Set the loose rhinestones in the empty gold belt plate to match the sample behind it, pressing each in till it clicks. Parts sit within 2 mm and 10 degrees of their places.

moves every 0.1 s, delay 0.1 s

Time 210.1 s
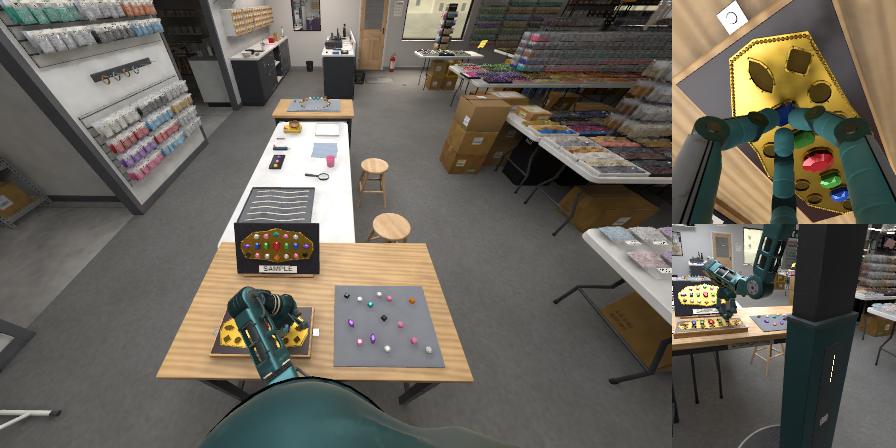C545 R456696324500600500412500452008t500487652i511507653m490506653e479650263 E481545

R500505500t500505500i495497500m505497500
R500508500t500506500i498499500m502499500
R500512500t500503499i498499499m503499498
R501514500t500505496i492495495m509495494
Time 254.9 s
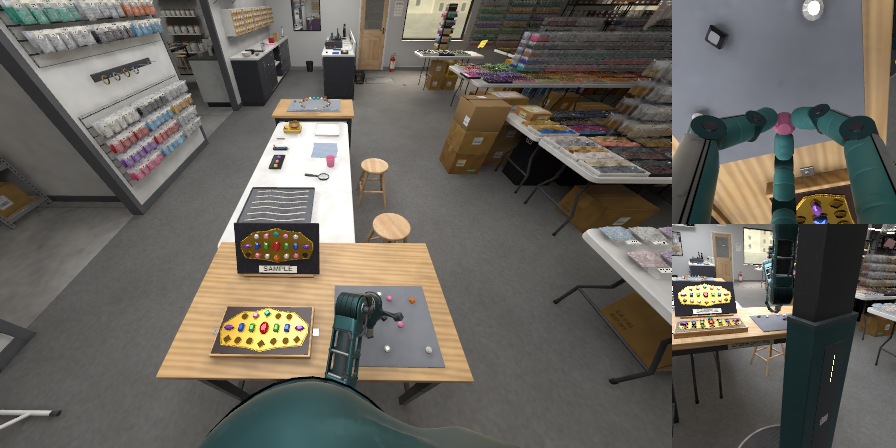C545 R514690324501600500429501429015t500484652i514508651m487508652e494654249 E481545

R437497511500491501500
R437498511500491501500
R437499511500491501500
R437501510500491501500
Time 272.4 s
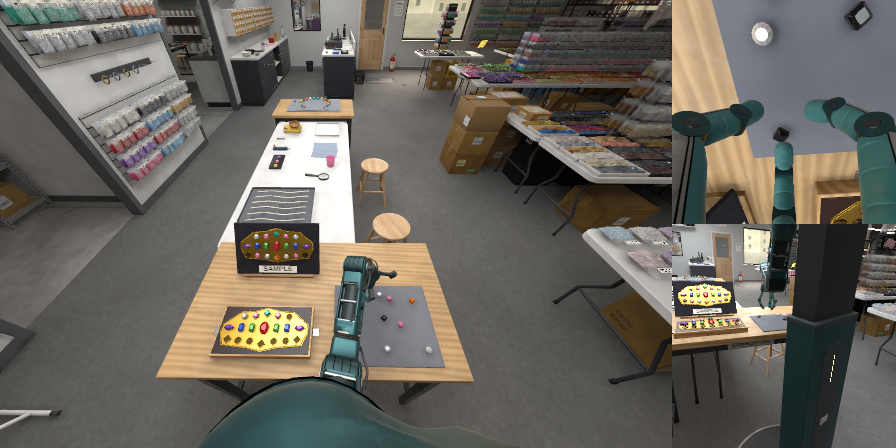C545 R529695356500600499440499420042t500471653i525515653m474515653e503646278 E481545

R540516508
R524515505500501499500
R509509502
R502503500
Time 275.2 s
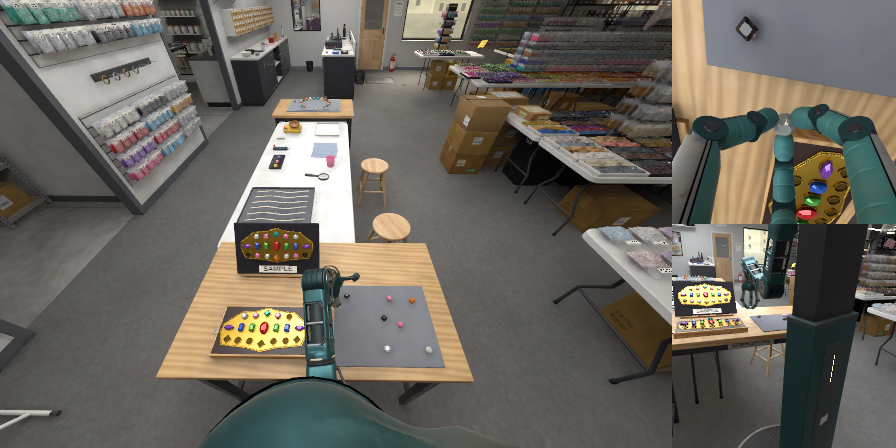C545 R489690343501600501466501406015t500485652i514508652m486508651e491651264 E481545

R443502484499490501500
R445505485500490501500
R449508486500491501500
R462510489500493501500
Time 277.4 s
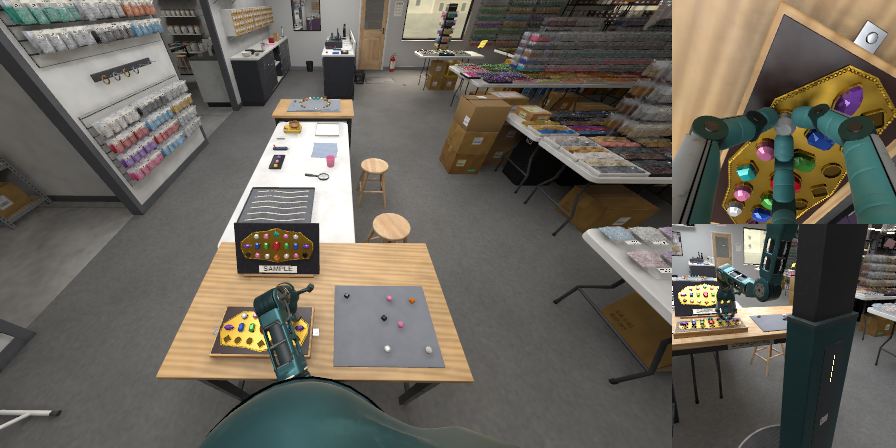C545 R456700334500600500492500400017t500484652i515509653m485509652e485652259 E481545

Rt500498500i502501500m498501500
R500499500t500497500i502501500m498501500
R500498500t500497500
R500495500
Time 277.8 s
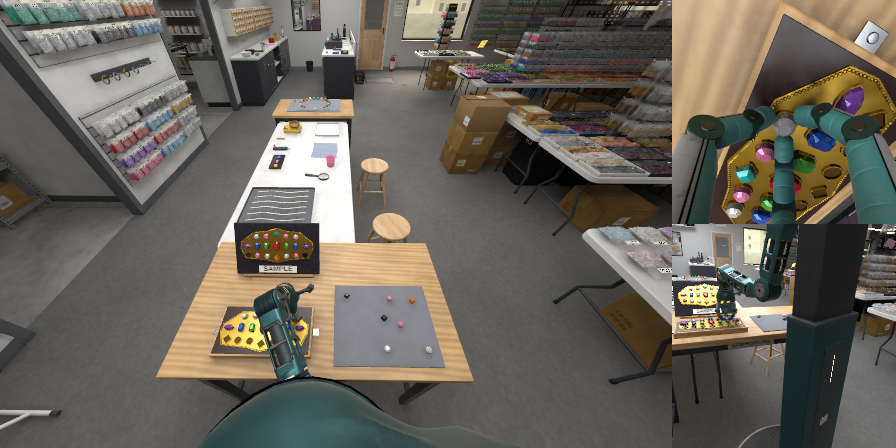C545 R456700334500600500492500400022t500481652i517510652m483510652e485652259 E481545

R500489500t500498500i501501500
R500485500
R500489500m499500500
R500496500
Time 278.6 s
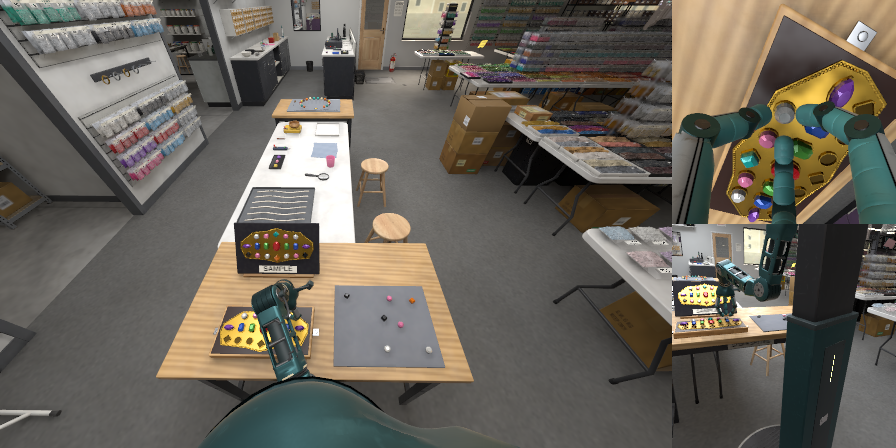C545 R456695334500600500492500400026t500479652i518511652m482511652e485652260 E481545

Ri496498500
R500502499t500505500i496497500m504498500
Rt500505500i495497500m504498500
R500502500t500505500m504498500
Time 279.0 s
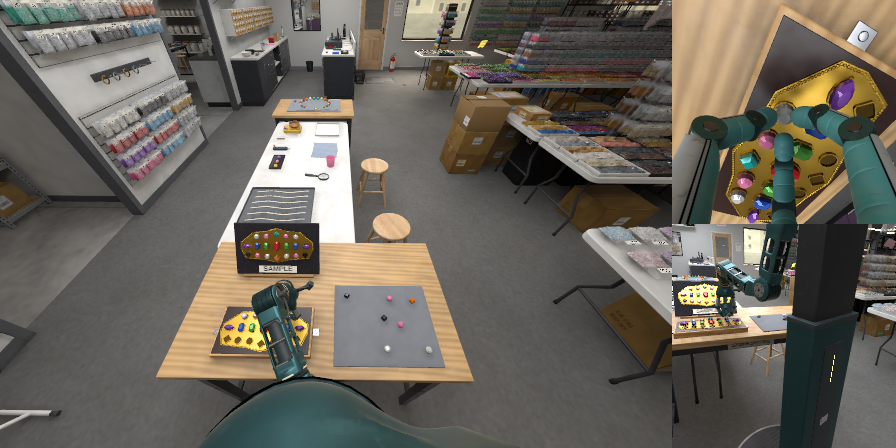C545 R456696334500600500492500400014t500486652i513508653m486508652e485652259 E481545

Rt500505500i495497500m504498500
R500502500t500505500i495497500m504498500
R500505500t500505500i495497500m504498500
R500508500t500505500i495497500m504498500
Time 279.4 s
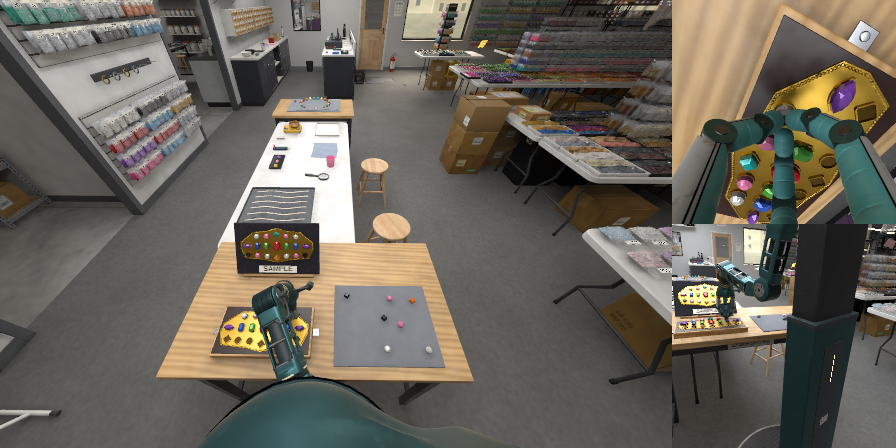C545 R456697334500600500492500400003t500492653i508505653m490506652e485652259 E481545

R500509500i499499499m504498500
R499512500t500505497i491495495m507496496
Rt500505496i490494494
hold
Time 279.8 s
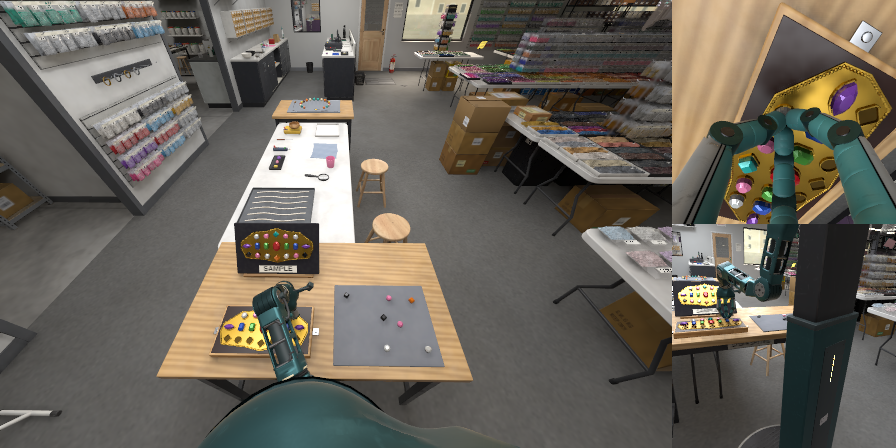C545 R456698336500600501492501400002t500493653i509505654m490506653e484652261 E481545

R499511500i490494495
hold
R499510500t500504498
R499503500t500497500i497498497m502499498
R501496501t500485501i508505499m492505500
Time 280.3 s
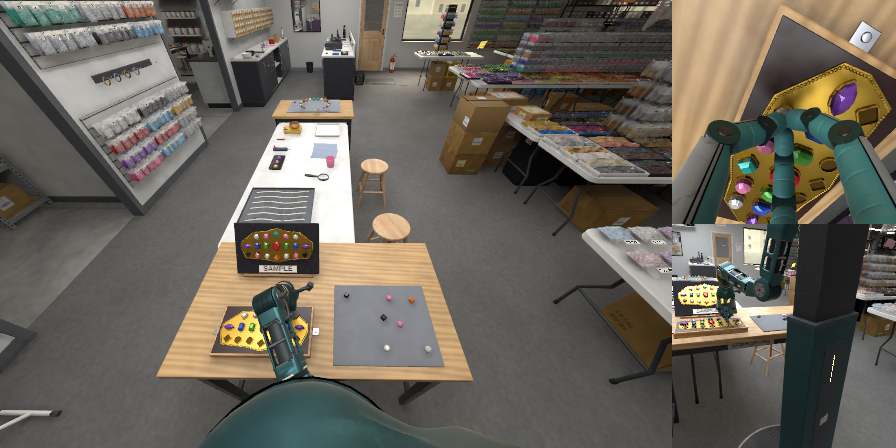C545 R456697335500600501492501400002t500494652i509505653m490506652e484652261 E481545

R507490502500502500500t500480501i517510500m484509501
R518485503500504500500t500481501i517510501m484509501
R536486504500507500500
R552488507500510500500
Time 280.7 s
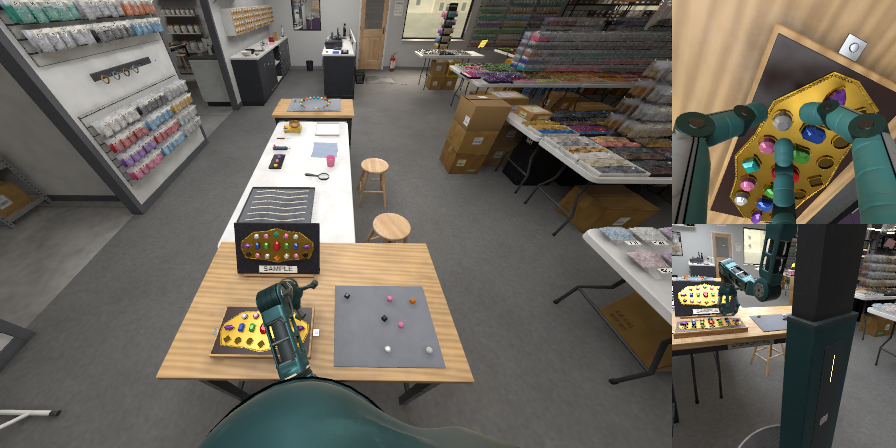C545 R464693335500600500486500401040t500471653i524514653m476514652e487652259 E481545

R562492509500513500500
R566495511500513500500
R566498511500513499500
R566499510500514499500
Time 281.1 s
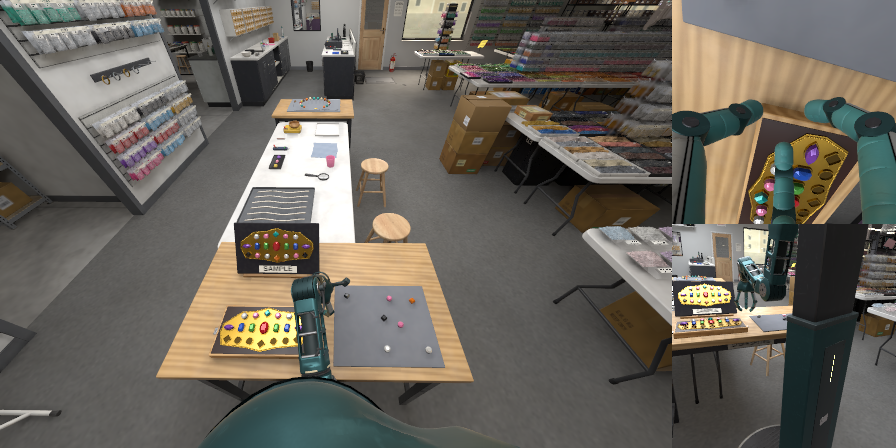C545 R491690339499600500468500405043t500470653i526515653m474515652e492652260 E481545

R566500509500514499500
R567500510500513499500
R567502511500513499500
R566503511500514499500
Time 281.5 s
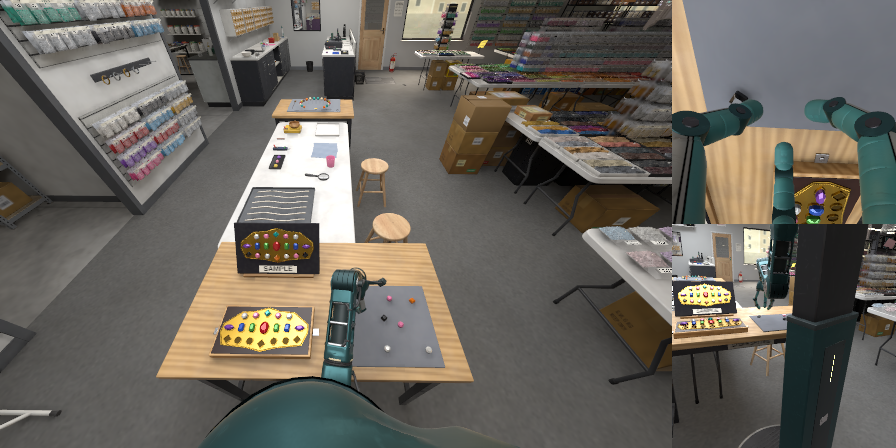C545 R519690344499600500450499413043t500470653i526515653m474515652e498651266 E481545

R566504511500514499500
R566505511500513499500
R566507510501513499500
R565509510501513499500
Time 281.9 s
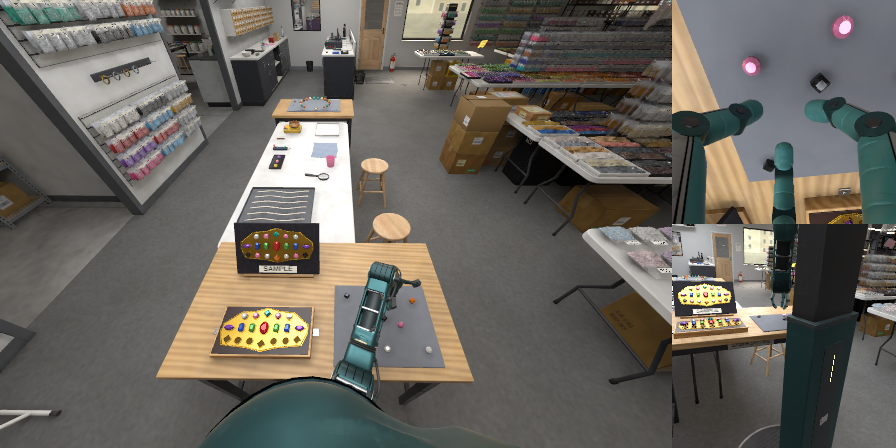C545 R543692347499600499436499423043t500470653i526515653m474515652e506648273 E481545

R563511510500513499500
R557514510500512499500
R541516507501508498500
R524516504501505499500
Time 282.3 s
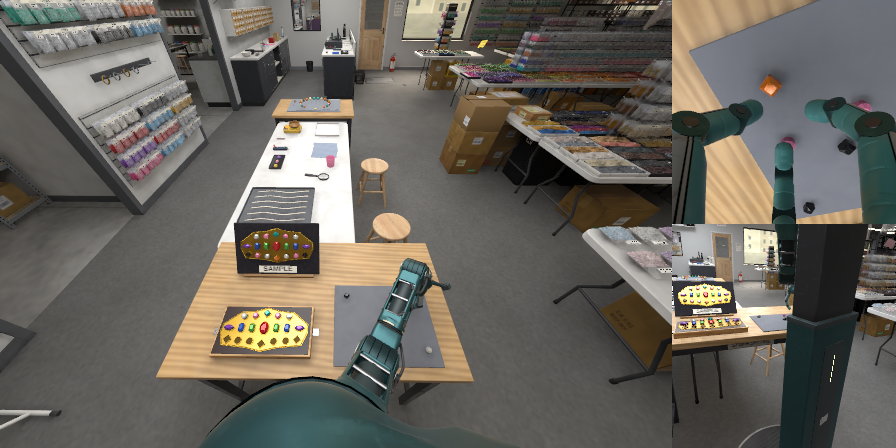C545 R569698351499600500423499436043t500470653i526515653m474515652e520638284 E481545

R509510502
R502503502
hold
R499500501500500499500
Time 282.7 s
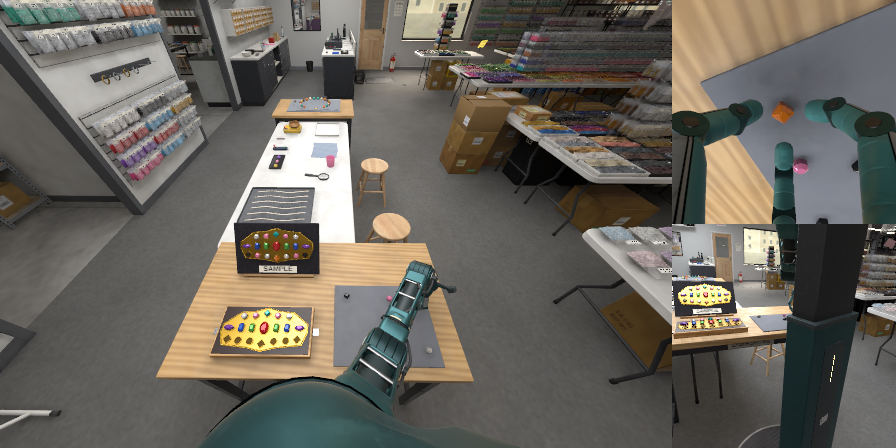C545 R572701351499600500422500438043t500470653i526515653m474515652e522637286 E481545

hold
R500500500
R500502500t500504500i497498500m502499500
R500510500t500509500i492496500m507496500
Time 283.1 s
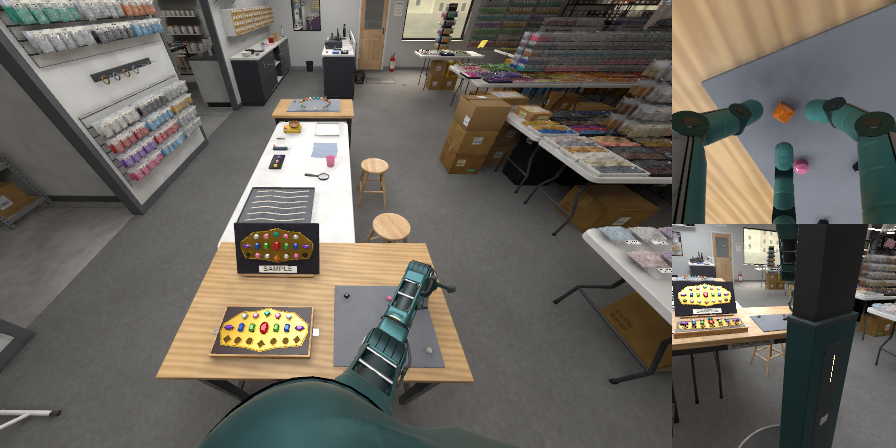C545 R572701351500600500422500438042t500471653i525515653m475515652e522637286 E481545

R500517501t500513500i489494500m510494500
R500515501t500511500i490494500m510494500
R500509500i495497500m505497500
Ri496498500m505497500
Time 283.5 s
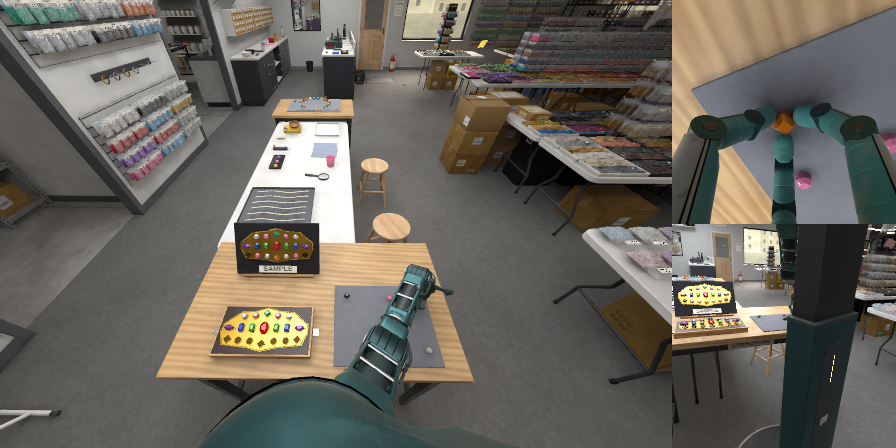C545 R572707352500600500422500438018t500484653i515509653m484509653e523636287 E481545

Rt500504498i494497497m505497497
Rt500507496i490494494m510494494
Rt500508496i489494494m511494494
R499499500
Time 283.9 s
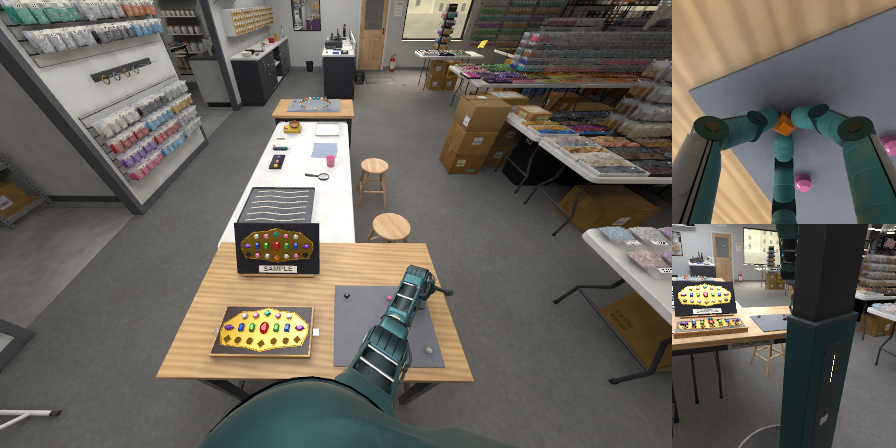C545 R572707352500600500422500438016t500486652i514508652m485509652e523636287 E481545

R495492499t500509496i487493493m513493493
R489483497m514492493
R473476492500499500500i486492492
R456475487500498500500
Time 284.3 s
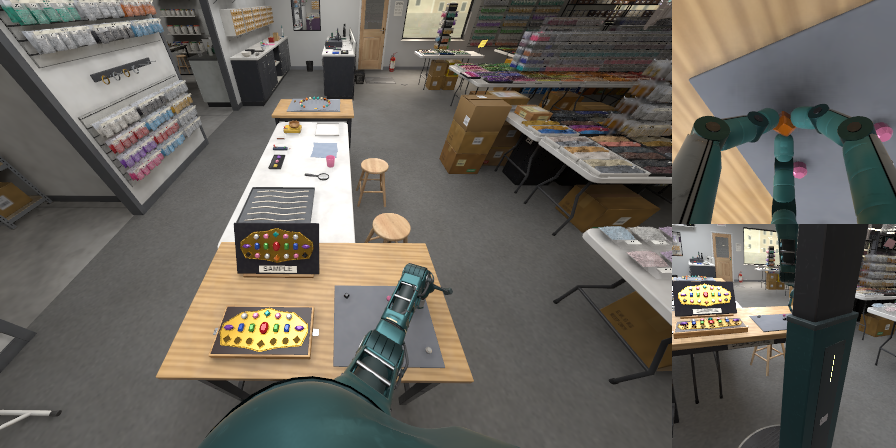C545 R569702351500600500422500438015t500486652i514508652m485509652e520638285 E481545

R444479483500497500500
R439484482499497500500
R437488482499497501500
R436490482499497501500
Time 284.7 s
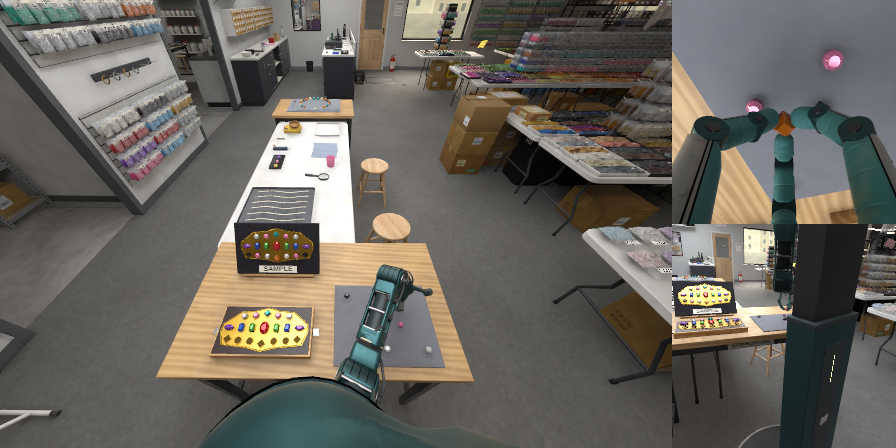C545 R546694344501600500424501435015t500486652i514508652m485509652e508647274 E481545

R436492481499497501500
R436494481499497501500
R436495481
R436496481500498501500
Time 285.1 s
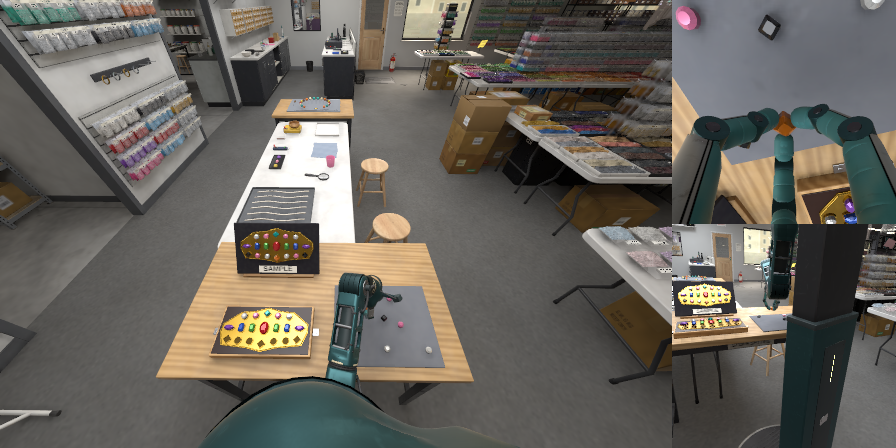C545 R519691336501600500427501432015t500486652i514508652m485509652e497652263 E481545

R436497482500497501500
R435499482499497501500
R435499482499497501500i486493492m514492492
R435500482499497501500i486493492
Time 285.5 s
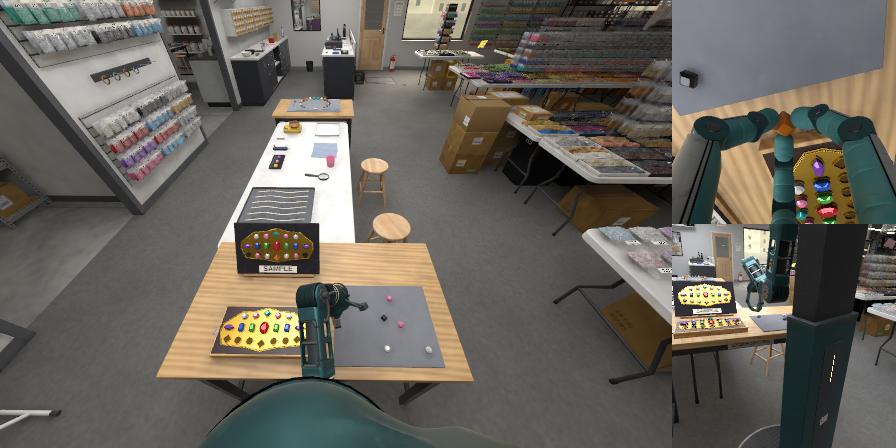C545 R493689328500600500429501429015t500486652i514508652m485509652e492653255 E481545

R435501481499497501500i486493493
R435502481500497501500i486494493
R435502481500497501500i486494493
R436503482499497500500i486494493
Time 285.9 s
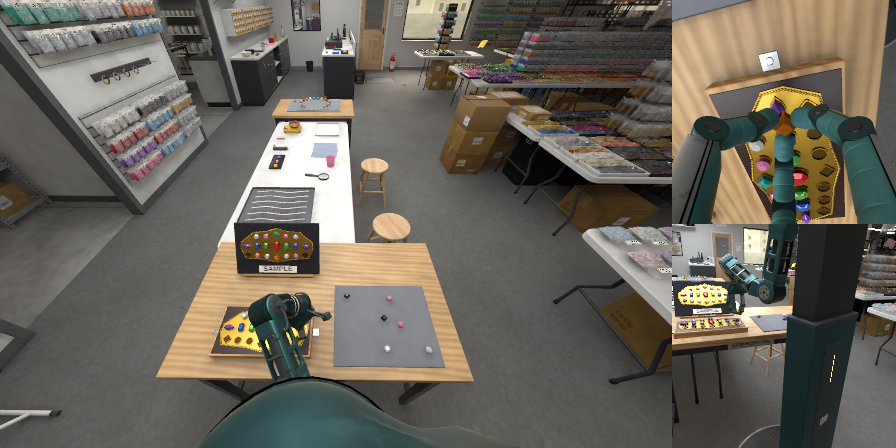C545 R466690320500600501433501426015t500486652i514508652m485509652e488653253 E481545

R438505483499497500500i486494493
R442508484499498501500i486494493
R455509487499498501500i486494493
R471509492i486494493
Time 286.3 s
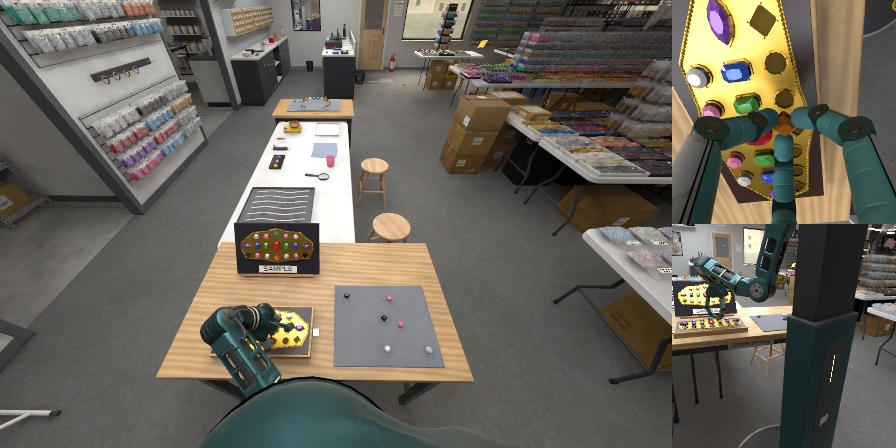C545 R442692313501600500435501424015t500486652i514508652m485509652e479651257 E481545

R486506496i486494493
Ri486494493
Ri486494493
Ri486494493
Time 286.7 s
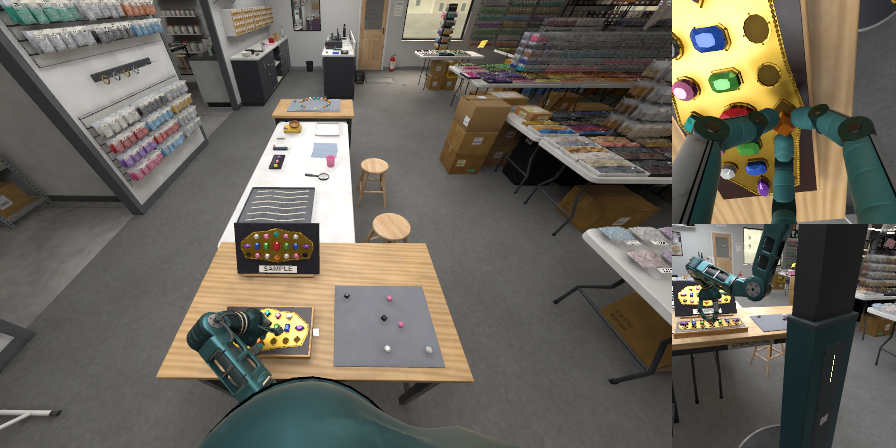C545 R436694312501600500436500423015t500486652i514508652m485509652e475651258 E481545

R500502500i486494493m514493492
R499509501500499501500i486494493m514493492
R499515501500498500500i486494493m514493493
R499514501500498500500i486494493m514493493
